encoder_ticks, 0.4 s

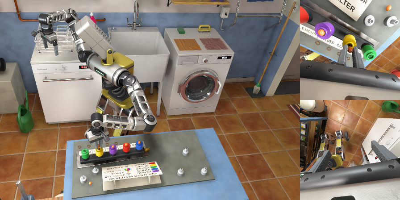R joints 19 133 17 111 -35 104 -152, 251 -316 418, 0 0 -100, 0 -100 0, 110. L joints 61 64 -52 108 -98 104 -69, 413 325 140, 1 0 -100, 95 -30 1, 15. Torso joints 390. Base. Camera 991 1098 1316, -60 -46 -65, -66 75 8
2259,3565,2245,3313,1644,3230,316,110,2742,2780,1458,3277,928,3235,1260,15,390,0,0,2048

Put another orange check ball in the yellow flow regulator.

2260,3565,2245,3313,1644,3230,316,110,2738,2783,1458,3279,929,3232,1260,10,390,0,0,2048
